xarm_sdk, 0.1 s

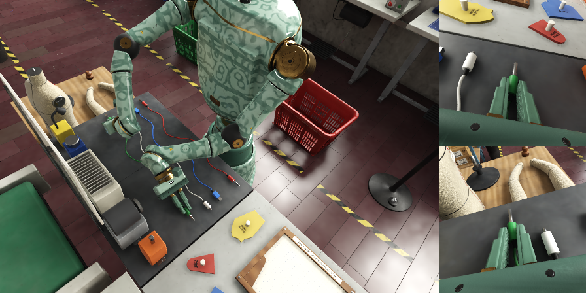R 485 -278 15, -4 -83 -56, -100 5 -1, 13. L 509 243 15, 3 84 -55, 100 -5 -1, 13. Base. Camera 776 573 922, -48 -39 -79, -72 69 9
right.set_servo_cartesian([484.8, -278.5, 15.1, -179.1, -56.2, -93.6])
right.set_gripper_position(98)
left.set_servo_cartesian([509.1, 243.4, 15.1, -178.6, -56.8, 86.0])
left.set_gripper_position(101)
base.move(0.0, 0.0, 0.0)

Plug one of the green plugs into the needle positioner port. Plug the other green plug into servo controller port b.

right.set_servo_cartesian([485.7, -278.9, 14.7, -178.8, -56.0, -93.8])
right.set_gripper_position(0)
left.set_servo_cartesian([509.3, 243.5, 14.7, -178.5, -56.7, 85.9])
left.set_gripper_position(1)
base.move(0.3, 0.0, 0.0)
